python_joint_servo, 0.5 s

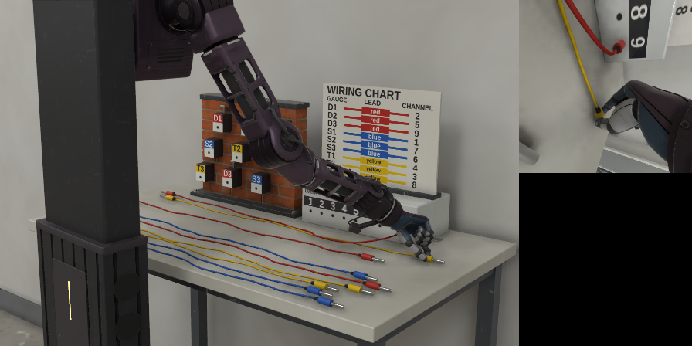R joints 13 21 -2 51 -26 -23 6, 488 -429 13, 6 -64 -76, 100 10 0, 3, tips 12 29 104, 13 50 105, 6 38 53, -9 35 48, -18 35 43. Torso joints 873. Base. Camera -913 -1335 561, 68 70 -22, 72 -70 0
arm.servo_j([0.225, 0.371, -0.036, 0.889, -0.452, -0.407, 0.105])
arm.gripper.move(0.003)
arm.move_thumb(0.012, 0.029, 0.104)
arm.move_index(0.013, 0.050, 0.105)
arm.move_middle(0.006, 0.038, 0.053)
arm.move_ring(-0.009, 0.035, 0.048)
arm.move_little(-0.018, 0.035, 0.043)
torso.move(0.873)
base.move(0.000, 0.000, 0.000)

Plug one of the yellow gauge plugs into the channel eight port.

arm.servo_j([-0.001, 0.631, -0.259, 1.357, -0.112, -0.557, -0.143])
arm.gripper.move(0.000)
arm.move_thumb(0.014, 0.042, 0.100)
arm.move_index(0.016, 0.036, 0.101)
arm.move_little(-0.018, 0.034, 0.043)
